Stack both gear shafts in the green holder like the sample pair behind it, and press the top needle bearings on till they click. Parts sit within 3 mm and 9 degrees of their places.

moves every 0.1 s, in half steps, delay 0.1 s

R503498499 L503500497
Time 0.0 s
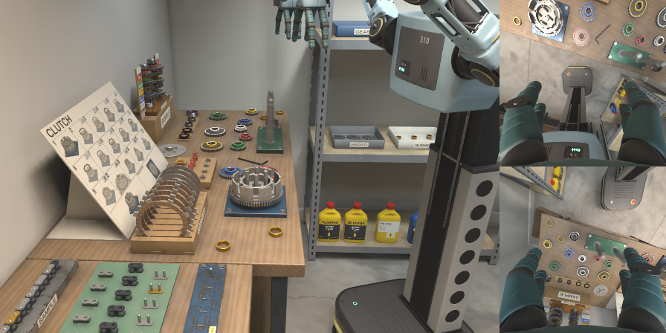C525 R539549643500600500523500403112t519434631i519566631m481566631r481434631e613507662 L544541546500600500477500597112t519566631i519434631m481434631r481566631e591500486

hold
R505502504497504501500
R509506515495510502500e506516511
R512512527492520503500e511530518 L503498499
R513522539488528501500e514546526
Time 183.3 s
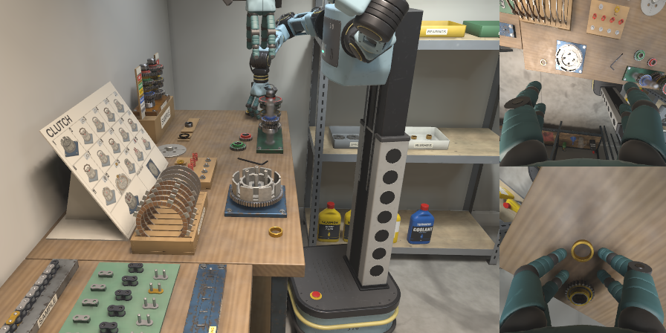C525 R517633673500600500422500438041t518471631i519528631m481529631r481471631e550554737 L510541514500600500491500600112t519566631i519434631m481434631r481566631e575520495

R504504500500504500500t500505500i500494500m500495500r500505500
Rt500505500i500495500m500495500r500505500
R502502501500504500500t500509498i500487496m500488497r500512497
R502502501t500523491i500466484m500467485r500533485
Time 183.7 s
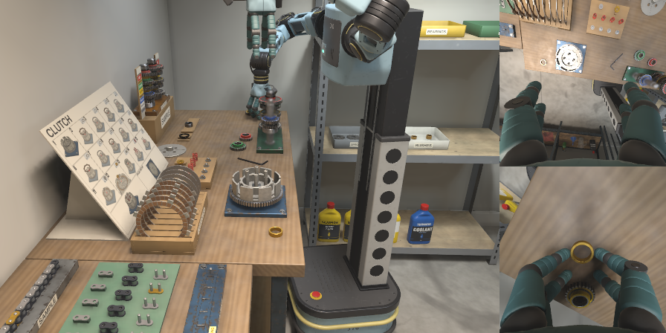C525 R517634672500600500421500439030t518477631i519523631m481522631r481478631e550554737 L510541514500600500491500600112t519566631i519434631m481434631r481566631e575520495

Rt500527487i500460477m500462479r500538479
Rt500522491i500467483m500478488r500523488
Rt500518494i500472488m500492497r500508497
Rt500513496i500478492m500498500r500502500
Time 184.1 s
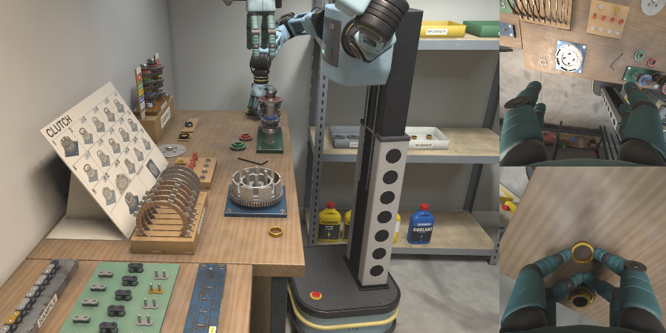C525 R517634672500600500420500439026t518479630i519521631m481505625r481494625e550554737 L510541514500600500491500600112t519566631i519434631m481434631r481566631e575520495

Rt500510498i500483495m500502502r500498502
Rt500508498i500487496m500505502r500495502
Rt500506499i500489498m500507503r500493503
R502498501t500505500i500492499m500508503r500492503
R502482496t500504500i500493499m500507503r500493503
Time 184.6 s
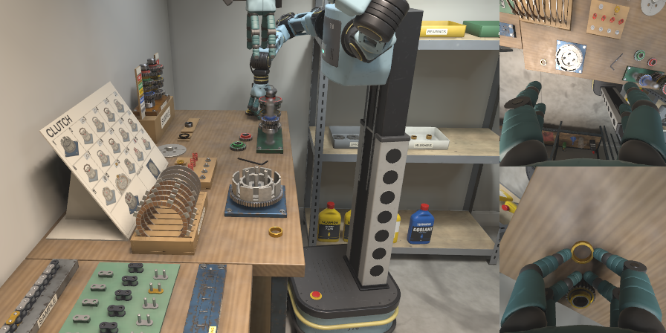C525 R517634672500600500420500440028t518478631i519521631m481511628r481489628e550554737 L510541514500600500491500600112t519566631i519434631m481434631r481566631e575520495

R502460486500502500500i500494499m500506502r500494502e493486501
R503428460500508500500t500503499i500494499e472484489
R505404432500516500500i500495498m500503500r500497500
R509390409500520500500
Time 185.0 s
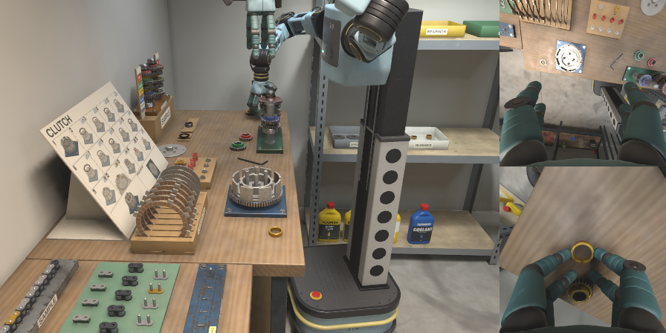C525 R517627669500600499419500441029t518477632i519522632m481517630r481483631e548552736 L510541515500600500491500600112t519566631i519434631m481434631r481566631e575520495

R509384399500524500500m500502500r500498500
R509384394500524500500i500495499
R511382390500524500500t501505499i500491498m500497499r500503499
R511382390500524500500t501507498i500489497m500494498r500506498
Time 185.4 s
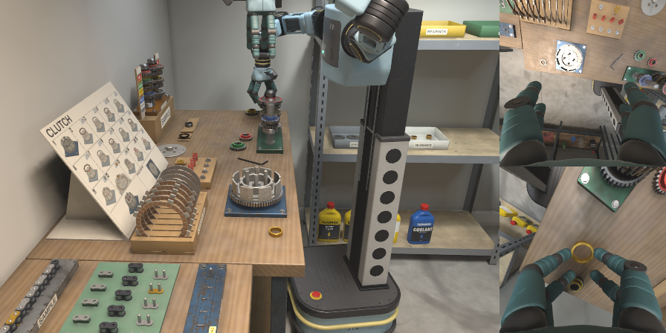C525 R518610654500600500413499451029t518477631i519522631m481519630r481481630e534550727 L510541514500600500491500600112t519566631i519434631m481434631r481566631e575520495

R511384389500526500500t500508498i500488497m500493498r500507498e403460394
R511394390500526500500t500507498i500489497m500496499r500504499e413456392
R509408390498526499500t500506498i500490497m500500501r500500501e426456387
R510436382498526499500t500505499i500492498m500503501r500497501e434464375
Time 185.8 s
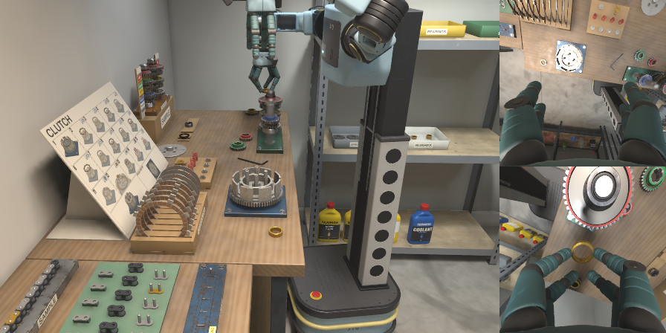C525 R519593638499600500407500463028t519478631i519522631m481513629r481487629e520544712 L510541514500600500491500600112t519566631i519434631m481434631r481566631e575520495

R512462369498528499500t500504499i500493498m500504501r500496501
R512484358498532499500t500503500i500494499m500504501r500496501
R514494350498534499500i500495499
R513502356497534501500m500502501
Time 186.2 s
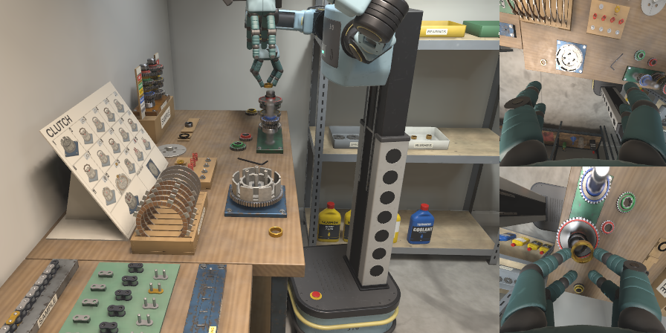C525 R520587618500600501402500478029t519477631i519522631m481517630r481483630e512541690 L510541514500600500491500600112t519566631i519434631m481434631r481566631e575521495

R512508373499530502500m500502500r500498500
R508518411t500503499m500502500
R505528450497512501500i500495499
R503532479
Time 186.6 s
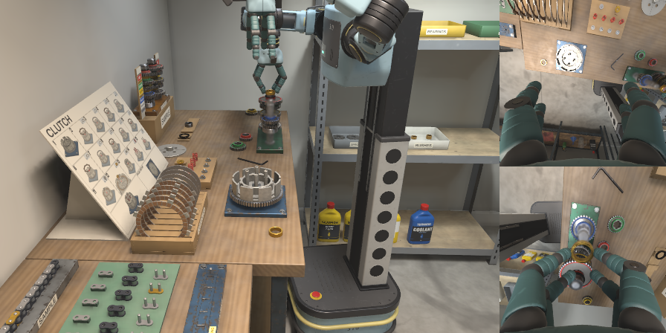C525 R522588599500600501400500492029t519477632i519522632m481519630r481481630e510541674 L510541514500600500491500600112t519566631i519434631m481434631r481566631e575521495

R502532495t500504499i500494499m500499500r500501500
R502522501t500506498i500490497m500496499r500504499
Rt500507498i500489497m500494499r500505499
Rt500506498m500496499
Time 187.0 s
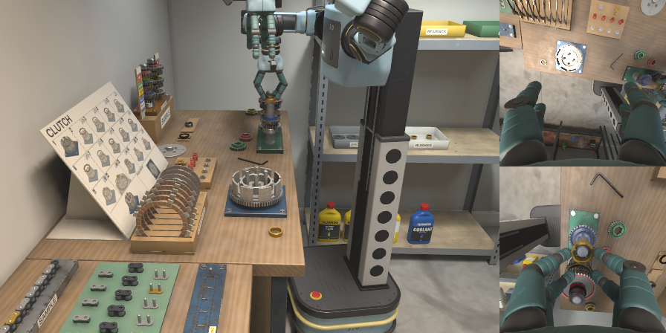C525 R522593598500600500400500494028t519478631i519522632m481518630r481483630e510543673 L510541514500600500491500600112t519566631i519434631m481434631r481566631e575521495

Rt500505499i501491498r500501500
Rt500504499i501492498m500501500r500499500
Rt500503499i501493498m500503500r500497500
Ri501494499m500503501r500497501
Ri501494499m500503501r500497501
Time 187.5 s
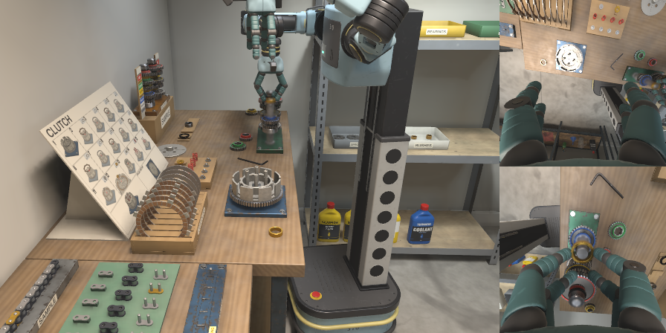C525 R522593598500600500400500494029t519477631i519522632m481516629r481483630e510543673 L510541514500600500491500600112t519566631i519434631m481434631r481566631e575521495

R503500503t500506499i501491497m500498500r500502500
Rt500507498i501488496m500495498r500505498
R502500505i501488496
Rt500506499i501490497m500498499r500502499
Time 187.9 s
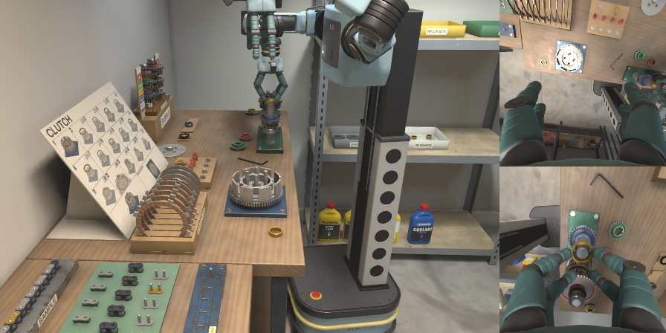C525 R522593598500600500400500494028t519477631i519522631m481515629r481485629e510543673 L510541514500600500491500600112t519566631i519434631m481434631r481566631e575521495

Rt500505499i501491498m500501501r500499501
Ri501492498m500502501
Rt500505499i501493498m500503501r500498501
Rt500504499i501493498m500503501r500497501
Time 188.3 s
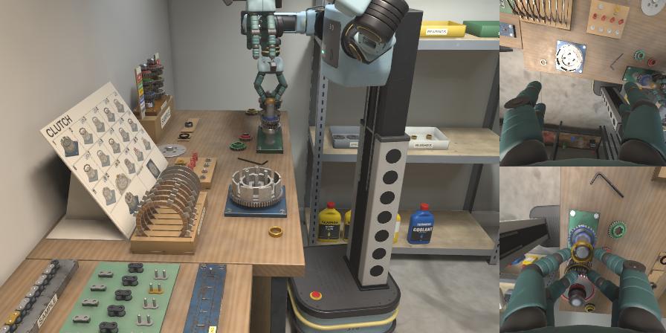C525 R522593598500600500400500494029t519477631i519522632m481515629r481485630e510543674 L510541514500600500491500600112t519566631i519434631m481434631r481566631e575521495

R501500503i501494499m500504501r500497501
R501506503t500503500i501495499r500497501
R501510503i501495498
R501512503t500504499i501493498m500501500r500499500
R501510503t500504499i501494498
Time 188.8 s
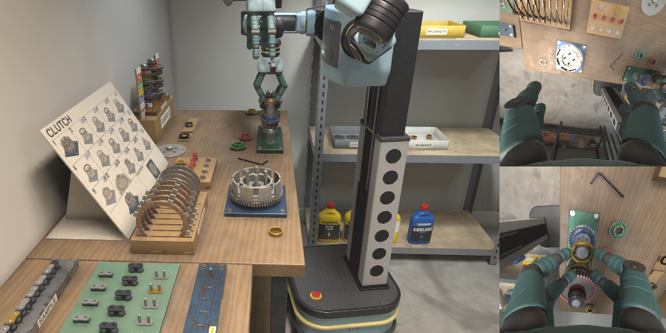C525 R521594598500600500400500494029t519477632i519522632m481519630r481482631e510544674 L510541514500600500491500600112t519566631i519434631m481434631r481566631e575521495

Rt500503499i501495499r500499500
Ri501495499
R504500502t500504499i501494499m500499500r500501500
R505500502t500505499i501492498m500497500r500503499
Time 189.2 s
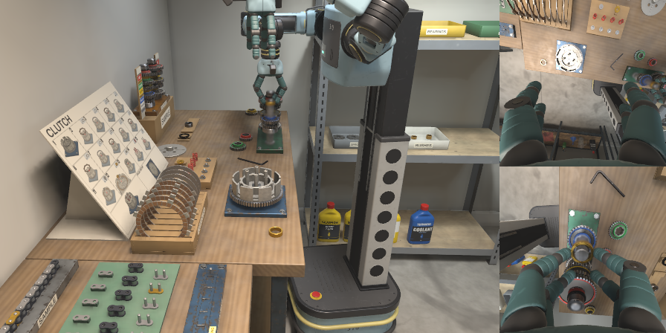C525 R521595598500600500400500494029t519477631i519522632m481519630r481481631e510544674 L510541514500600500491500600112t519566631i519434631m481434631r481566631e575521495

R505500504t500506498i501490497m500496499r500504499
R503502503i501491497m500497499r500503499
R501504503t500504499i501492498m500500499r500500499
Ri501493498m500502500r500498500
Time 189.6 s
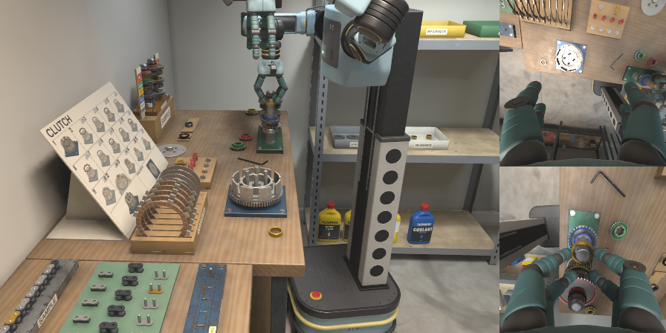C525 R522596598500600500400500494028t519478631i519522631m481516629r481484630e510544674 L510541514500600500491500600112t519566631i519434631m481434631r481566631e575521495

Ri502493499m500502501
Rt500506499i502491498m500499500r500501500
Rt500507498i502489497m500496499r500504499
Ri502489496
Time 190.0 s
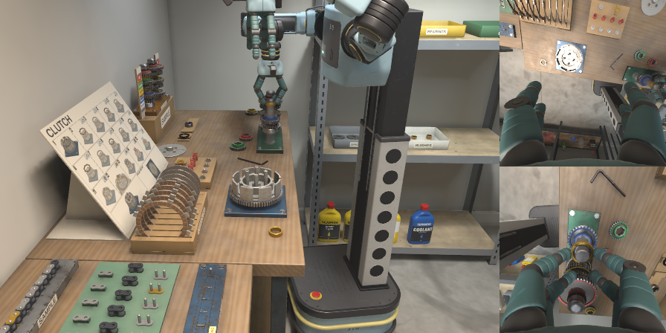C525 R521596598500600500400500494028t519477631i519522632m481517630r481483629e510544674 L510541514500600500491500600112t519566631i519434631m481434631r481566631e575521495

Rt500505499i502490497m500499500r500501500
Rt500504499i502492498m500502501r500498501
R501510503t500503499i502494498m500504501r500496501
R501528503i501494498m500504501r500496501
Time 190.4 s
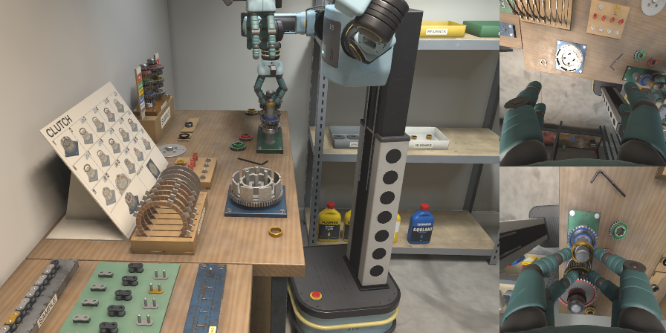C525 R522596598500600500400500494028t519477631i519522631m481515629r481485629e510545674 L510541514500600500491500600112t519566631i519434631m481434631r481566631e575521495

R501546503i501495499
R504556502t500505499i501492498m500499500r500501500e501518498
R504550502t500503500i501496499m500499500r500501500e501514498
R504534502t500499500i500499500e501510498
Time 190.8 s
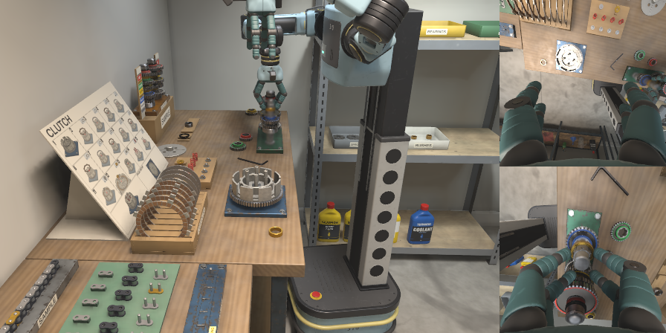C525 R521603598500600500400500494029t519477631i519522631m481517630r481483630e510547674 L510541514500600500491500600112t519566631i519434631m481434631r481566631e575520495

Rt500498500i500502500m500502500r500498500
Rt500496500i500504500m500505500r500495500
Rt500494500i500507500m500509501r500491501
Rt500496500m500509501r500491501
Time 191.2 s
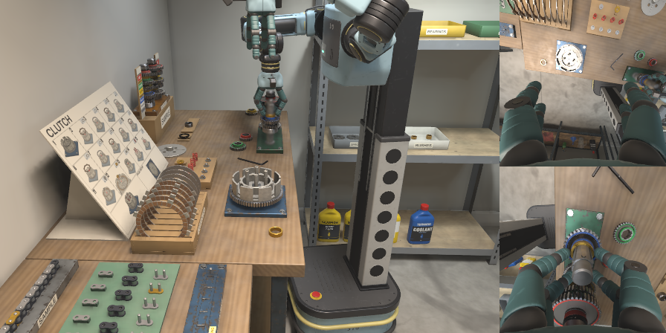C525 R522606598500600500400500494035t519474631i519525632m481520630r481480630e510548674 L510541514500600500491500600112t519566631i519434631m481434631r481566631e575520495

R501498503t500499500i500503500
hold
Rm500503500r500498500
Rm500502500r500498500
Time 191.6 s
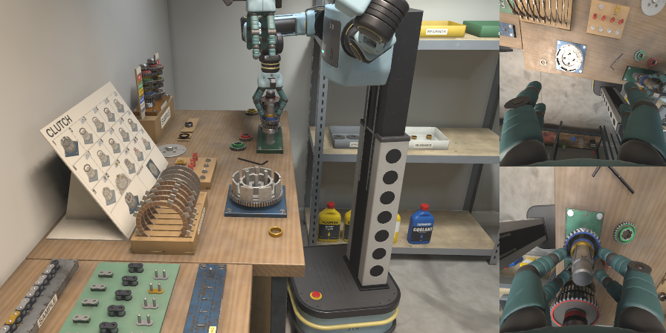C525 R521606598500600500400500494041t519472631i519529632m481528631r481472631e510548674 L510541514500600500491500600112t519566631i519434631m481434631r481566631e575520495

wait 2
R501482503
R503458503t500495499i500504499m500505500r500495500
R502424505t500495499
R502398510t500496500m500504500
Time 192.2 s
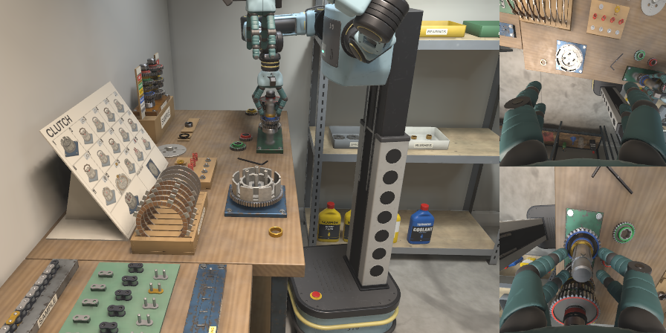C525 R521603598500600500400500494045t519469631i519530631m481530631r481470631e510546674 L510541514500600500491500600112t519566631i519434631m481434631r481566631e575520495

R497402530i500502500
R494422557
R489452592
R482474621
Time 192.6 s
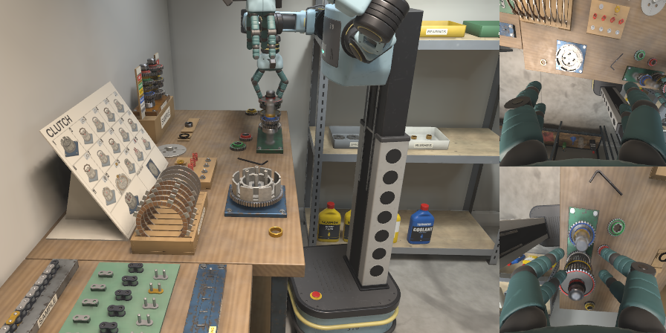C525 R521589602500600499400500494050t519467631i519533631m481533631r481467631e510541680 L510541514500600500491500600112t519566631i519434631m481434631r481566631e575520495

R480490640
R481500647e540504644
R480508649e553508643
R481518647e566512640
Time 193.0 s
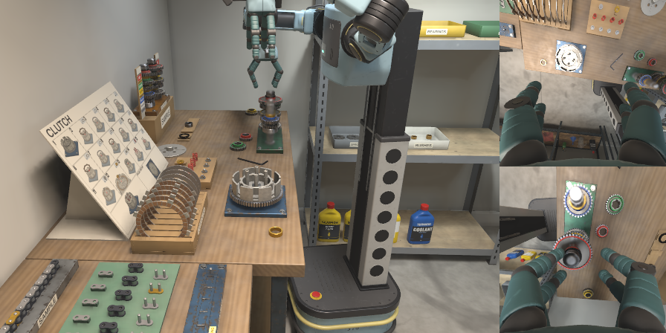C525 R517587622500600499400500494050t519467631i519533631m481533631r481467631e515542702 L510541514500600500491500600112t519566631i519434631m481434631r481566631e575520495

R482538639e577520630
R485560634e585526622
R485576629e592530611
R485584625e595528596
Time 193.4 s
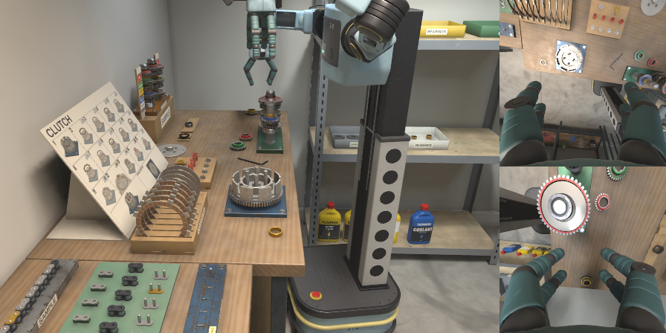C525 R514593643500600499400500494050t519467631i519533631m481533631r481467631e527545721 L510541514500600500491500600112t519566631i519434631m481434631r481566631e575521495

R485586623e601524588
R486588621e598514574
R486588621
R484588620
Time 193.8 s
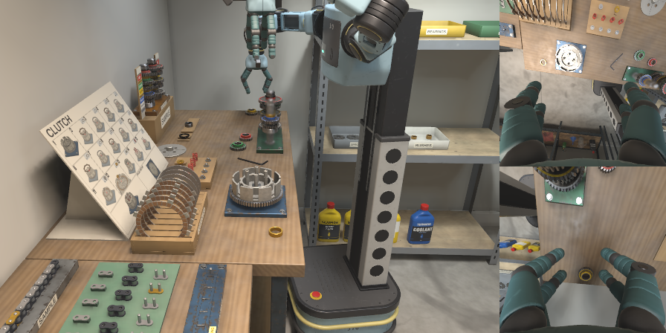C525 R512606661500600499400500494050t519467631i519533631m481533631r481467631e543548734 L510541514500600500491500600112t519566631i519434631m481434631r481566631e575520495

R484586620
R484584616
R488574598
R493558574
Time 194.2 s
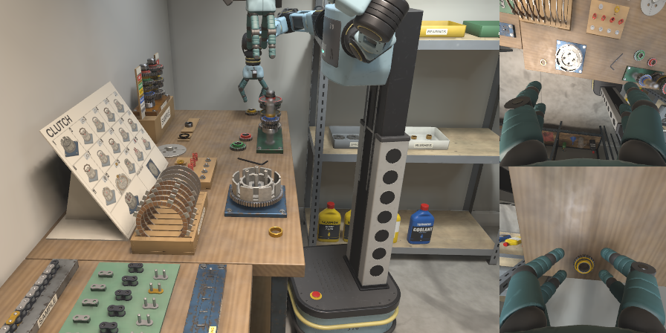C525 R509619679500600499400500494050t519467631i519533631m481533631r481467631e555549740 L510541514500600500491500600112t519566631i519434631m481434631r481566631e575520495

R497538545
hold
hold
hold
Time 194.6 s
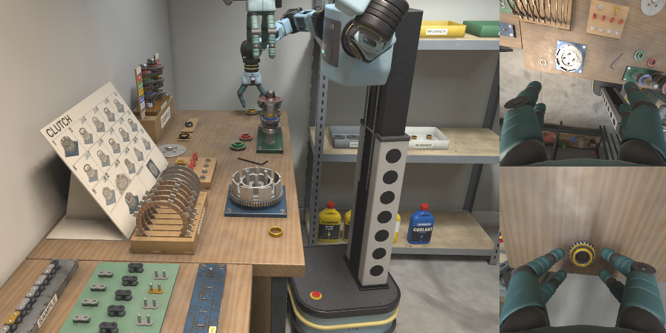C525 R508625686500600499400500494050t519467631i519533631m481533631r481467631e558549741 L510541515500600500491500600112t519566631i519434631m481434631r481566631e575520495

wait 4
R501498498
hold
hold
R503500499
